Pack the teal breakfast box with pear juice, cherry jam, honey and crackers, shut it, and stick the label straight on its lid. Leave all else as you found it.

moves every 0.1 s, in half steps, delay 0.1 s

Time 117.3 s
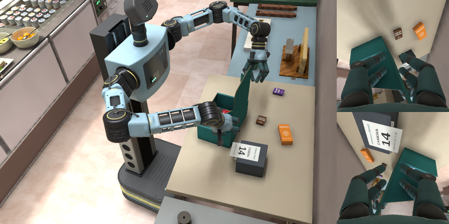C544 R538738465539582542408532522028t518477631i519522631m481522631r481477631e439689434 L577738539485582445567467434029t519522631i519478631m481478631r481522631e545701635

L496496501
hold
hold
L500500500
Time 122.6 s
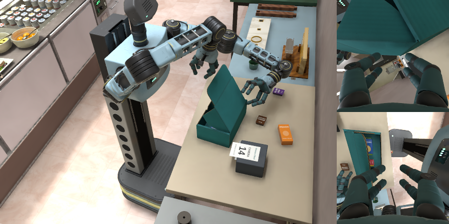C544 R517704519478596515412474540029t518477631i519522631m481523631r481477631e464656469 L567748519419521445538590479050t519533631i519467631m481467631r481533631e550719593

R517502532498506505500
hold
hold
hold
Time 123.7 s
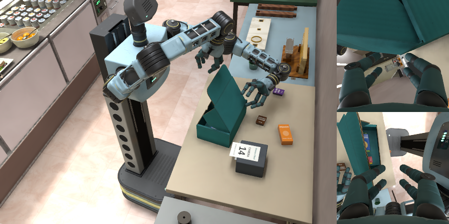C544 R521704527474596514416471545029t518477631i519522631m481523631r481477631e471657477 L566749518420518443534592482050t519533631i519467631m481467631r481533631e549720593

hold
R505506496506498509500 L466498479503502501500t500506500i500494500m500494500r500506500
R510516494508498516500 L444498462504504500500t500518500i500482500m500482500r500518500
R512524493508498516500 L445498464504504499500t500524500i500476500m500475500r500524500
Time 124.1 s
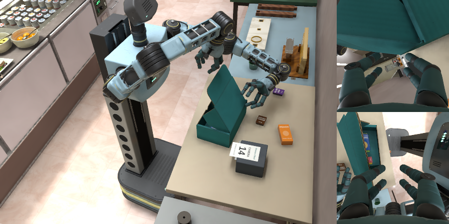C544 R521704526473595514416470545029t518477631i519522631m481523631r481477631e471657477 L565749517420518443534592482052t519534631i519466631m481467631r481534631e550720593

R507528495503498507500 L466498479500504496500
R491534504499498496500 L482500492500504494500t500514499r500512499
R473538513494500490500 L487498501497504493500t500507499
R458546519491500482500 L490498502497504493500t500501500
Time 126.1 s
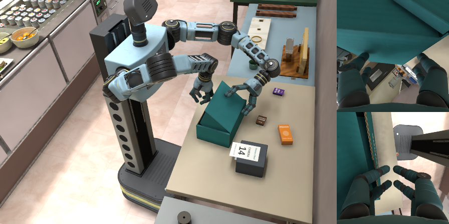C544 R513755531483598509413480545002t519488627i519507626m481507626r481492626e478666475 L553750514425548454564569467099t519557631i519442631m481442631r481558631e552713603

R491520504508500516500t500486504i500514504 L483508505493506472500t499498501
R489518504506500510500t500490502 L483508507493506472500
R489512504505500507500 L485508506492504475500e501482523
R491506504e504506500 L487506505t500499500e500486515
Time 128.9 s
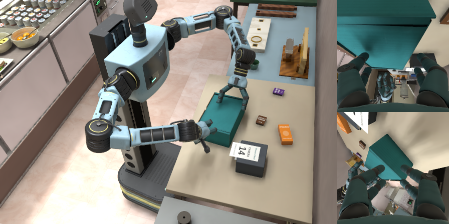C544 R516753474537569562420558484032t519476631i519524631m481524631r481476631e421699432 L549753519469579448588503453099t518558631i519442631m481442631r481558631e549701623

R540538400509480419500 L558424572559504513500
R540542409511486418500 L549436560553504514500
R535546424511490418500 L531456541539502511500
R526540447510494432500 L514474525522502506500
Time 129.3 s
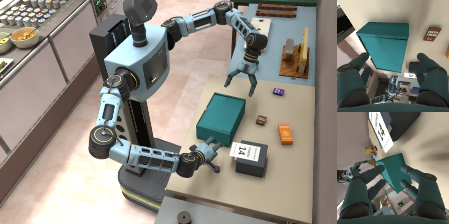C544 R523758457554543572456588481032t519476631i519524631m481524631r481476631e423708432 L559741531465590472587519454099t518558631i519442631m481442631r481558631e550693618

R516528470505496453500
R508514488503498475500
R504504499500500489500
hold
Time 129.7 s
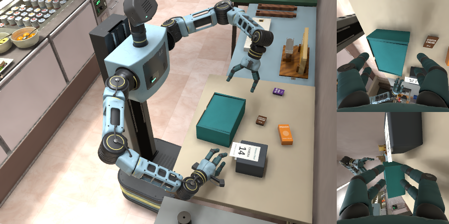C544 R527764450562521576486598484032t519476631i519524631m481524631r481476631e429716433 L561738534463591481586526455099t518558631i519442631m481442631r481558631e550691615

hold
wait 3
R500498504 L501500502
R500498506 L501500504
hold
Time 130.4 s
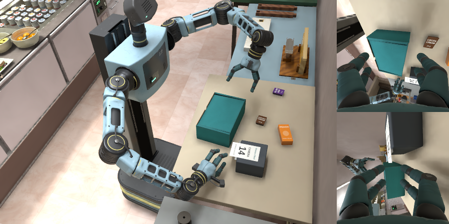C544 R527764450562521575487598484032t519476631i519524631m481524631r481476631e429716433 L561738534463591481586526455099t518558631i519442631m481442631r481558631e550691615

hold
L499500503
R499498503
hold
R501498504t500505500i500495500m500495500r500505500 Lt500494500i500505500m500505500r500495500
R512500515
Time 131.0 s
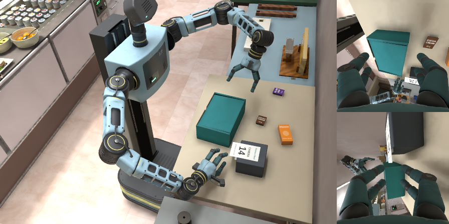C544 R527764450562521575487598484031t519476631i519524631m481524631r481476631e429716433 L561738534463591481586526455099t518558631i519442631m481442631r481558631e550692615

R524500529t500505500i500495500r500505500e526500501 Lt500494500i500505500r500495500
R534502543t500505500i500495500m500495500r500505500 Lt500494500i500505500m500504500r500495500
R538502547t500505500i500495500m500496500r500505500 Lt500494500i500506500m500505500r500495500
R535502546t500505500i500495500m500496500r500505500 Lt500494500r500495500
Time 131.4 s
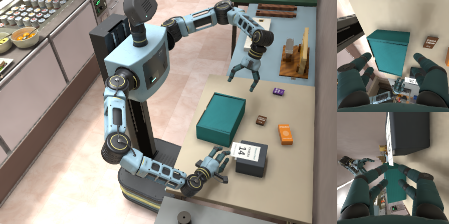C544 R532764455562521576487598484019t519483631i519518631m481518631r481482631e432716433 L561738534463591481586526455085t519550631i519448631m481447631r481552631e550691615

R531500540t500505500i500495500m500496500r500505500 Lt500494500i500506500m500505500r500495500
R522500530t500505500i500495500m500496500r500505500 Lt500494500i500506500m500505500r500495500
R514500520t500505500i500495500m500496500r500505500 Lt500494500i500506500m500505500r500495500
Rt500505500i500495500m500496500r500505500 Lt500494500i500505500m500505500r500495500
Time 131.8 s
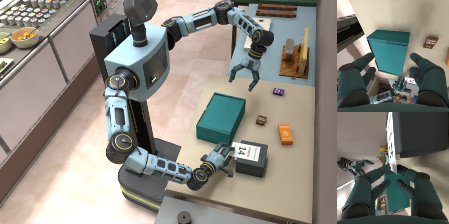C544 R537764461562521576487598484007t519489631i519512631m481514631r481488631e435717433 L561738534463591481586526455071t519542631i519455631m481453631r481546631e550691615

Rt500505500i500495500m500496500r500505500 Lt500494500i500505500m500505500r500495500
R499498503t500505500i500495500m500496500r500505500 Lt500495500i500505500m500505500r500495500
Ri500495500m500496500r500505500 Lt500495500i500505500m500505500r500495500
R499494503t500500499m500496500 Lt500495500i500505500m500505500r500495500
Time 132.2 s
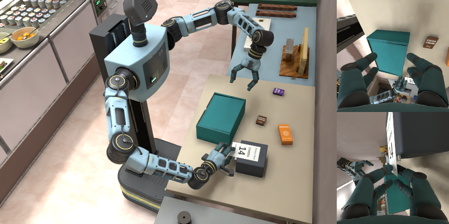C544 R537765461562521575487598484000t519493632i519508632m481509631r481493631e436717433 L561738534463591481586526455059t519535631i519461631m481458631r481541631e550691615

R499490503t500500499i500498499m500495500 Lt500495500i500505500m500505500r500495500
R499482503t500505498i500494497m500496498r500504498 Lt500495500i500505500m500505500r500495500
R497472503502500499500t500510496i500489494m500491495r500511494 Lt500495500i500505500m500505500r500495500
R492456507507500495500t500513494i500483491m500485492r500516491 Lt500495500i500505500m500505500r500495500
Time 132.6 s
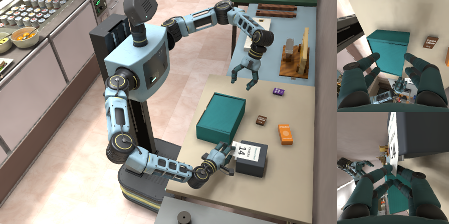C544 R537763461562521575487598484000t519493631i519508632m481507631r481494631e436717433 L561738534463591481586526455048t519530631i519466631m481464631r481536631e550691615

R486442514512500491500i500482491m500485492r500516491 Lt500495500i500505500m500505500r500495500
R481430533516504492500t500511495r500515492 Lt500496500i500505500m500505500r500495500
R478428560517510493500 Lt500496500i500505500m500505500r500495500
R479434588517514500500 Lt500496500i500505500m500505500r500495500
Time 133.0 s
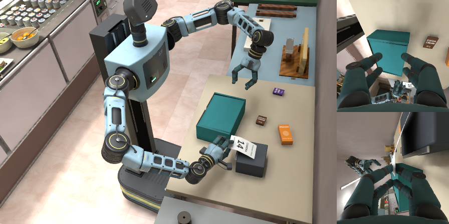C544 R535754465564514576490599490000t519495631i519506631m481507630r481496630e432715432 L561738534463591481586526455037t519524631i519471631m481469631r481530631e550691615

R478446608515516505500e454484499 Lt500496500i500505500m500505500r500495500
R480456618513516512500 Lt500496500i500505500m500505500r500495500
R479464620513514516500 L497500497t500496500i500505500m500505500r500495500
R477472623513510521500 L490500476503500501500t500496500i500505500m500506500r500495500
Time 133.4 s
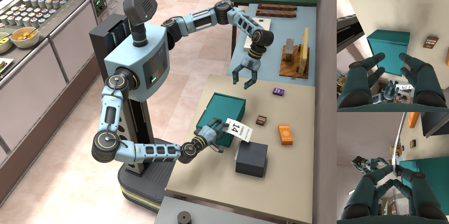C544 R533745482571510570486599499000t519495631i519506631m481507630r481496630e423713432 L561738534463591481586526455026t519519631i519477631m481474631r481525631e550691615

R475480622513504523500 L483500451508500503500t500496500i500505500m500505500r500495500
R474484620514502525500 L475500430510500505500t500496500i500505500m500505500r500495500
R474486615515500526500 L471502421510500505500t500496500i500505500m500506500r500495500
R478492603515500528500 L470502419510498505500t500496500i500505500m500505500r500495500
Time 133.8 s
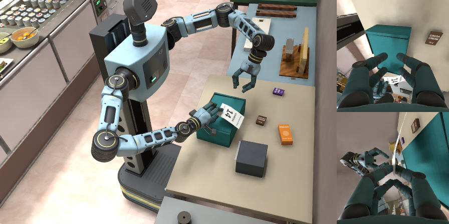C544 R529741501571514568473596508000t519495631i519506631m481507630r481496630e423712432 L558738526461591485585530456016t519514631i519482631m481480631r481519631e551691607

R481500589514498531500 L471504421512500504500t500496500i500505500m500505500r500495500e487494402
R488512563516498535500 L468524424516502498500t500496500i500505500m500505500r500495500
R492522540517498538500 L465548428522508491500t500496500i500505500m500505500r500495500
R497530520520500539500 L460568447528510485500t500496500i500505500m500505500r500495500
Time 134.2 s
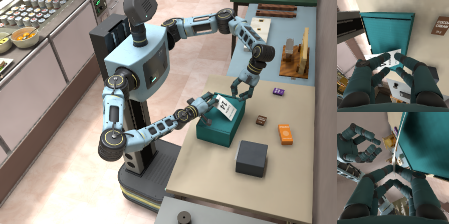C544 R526742515568521570456588516000t519495631i519506631m481507630r481496630e429711432 L554740513459591493584534459005t519509631i519488631m481486631r481514631e549690591

R499532509519500538500 L457574467530512484500t500496500i500505500m500505500r500495500
R500524504513500527500 L457572493526510485500t500496500i500505500m500505500r500495500
L462562506519508488500i500505500m500506500r500495500
L471552514512506493500t500499499i500503499m500502499r500498499
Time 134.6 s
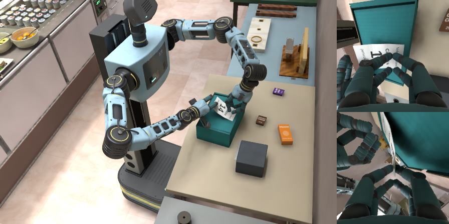C544 R526747517563526573440576524000t519495631i519506631m481507630r481496630e435707432 L547752508467594511584535459000t519506631i519492632m481492631r481508631e545693577

L481540512t500496498i500507497m500505497r500495497
L488526507t500495498m500505497r500494497
Lt500494498i500509496m500508497r500493497
L495510504t500491497i500515493m500513494r500488495
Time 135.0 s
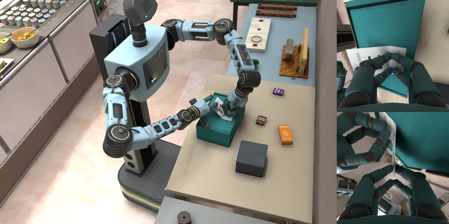C544 R526747517563527573439576524000t519495631i519507631m481507630r481496630e435706432 L544758509469594515584534459000t519504630i519492632m481493631r481505630e545694575

Lt500490496i500519491m500517492r500486494
Lt500491496r500487494
hold
hold
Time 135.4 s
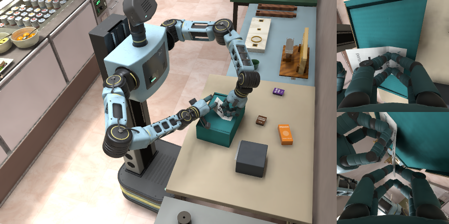C544 R526747517563527573439576524000t519495631i519506631m481507630r481496630e435706432 L544758510469594515584534459000t519502630i519491632m481493631r481503629e545695575

hold
R503500501
hold
hold
R501500502t500508497i500487494m500489495r500511495
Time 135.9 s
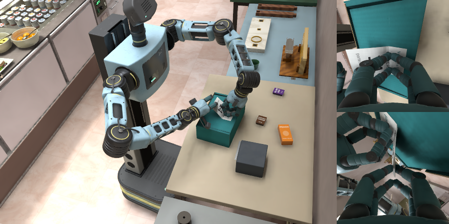C544 R526747517563527573439576524000t519495631i519506631m481507630r481496630e436706432 L544758510469594515584534459000t519502630i519492632m481493631r481503629e545695575

R499498503t500503499i500495498m500496498r500504498
Rt500499500i500501500m500501500r500499500
R497496503t500497500i500503500m500503500r500497500
Rt500495500i500505500m500505500r500495500
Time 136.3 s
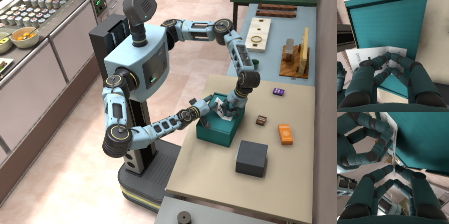C544 R526747517563527573439576524000t519495631i519507631m481508631r481495631e435706432 L544758510469594515584534459000t519502630i519491632m481493631r481503629e545695575

R495496504t500491500i500508499m500505500r500492500
Rt500493500i500507499
R495496504i500506499m500503500
R495496504
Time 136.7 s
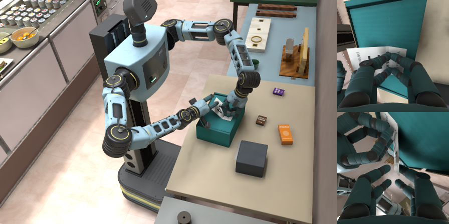C544 R526747517563527573439576524012t519487631i519515632m481513631r481488631e435706432 L544758509469594515584535459000t519502630i519491632m481492631r481503629e545695575

R495494504i500501499
Ri500499499
R493496505i500497499
R493496505
